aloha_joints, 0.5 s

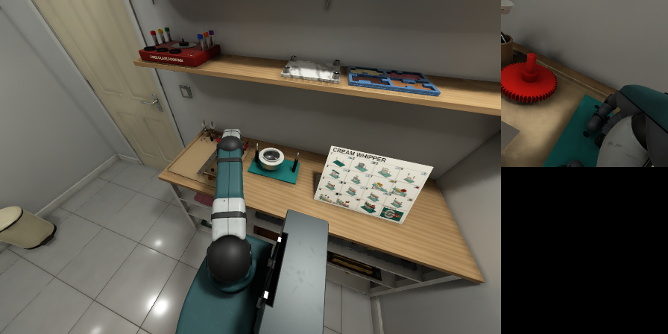R joints 67 72 55 13 33, 396 -699 20, 35 1 -94, -4 -100 -3, 26, tips 16 18 107, 16 75 107, 7 43 74. Torso joints 704. Base. Head -70 47. Camera -33 98 796, 23 -64 -73, -94 -35 0
[1.162, 1.258, 0.959, 0.226, 0.574, 0.27, 0.016, 0.018, 0.107, 0.016, 0.075, 0.107, 0.007, 0.043, 0.074, 0.704, 0.000, 0.000, 0.000, -1.219, 0.825]

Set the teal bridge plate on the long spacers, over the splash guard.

[1.163, 1.273, 0.947, 0.221, 0.573, 0.28, 0.016, 0.018, 0.107, 0.016, 0.075, 0.108, 0.007, 0.043, 0.074, 0.704, 0.000, 0.000, 0.000, -1.218, 0.825]
